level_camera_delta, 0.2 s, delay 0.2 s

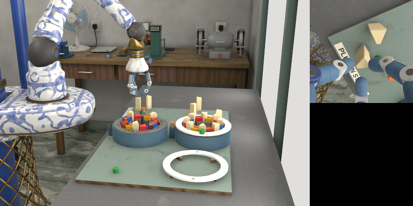R -75 436 1479, 0 100 0, 46 0 -89, 23, tips 0 -20 147, 17 10 147, -16 10 146. Base. Camera 528, 0 31 95, 100 1 0

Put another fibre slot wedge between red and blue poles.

R500502499501500500501t500501500i499500500m500500500 B500500500
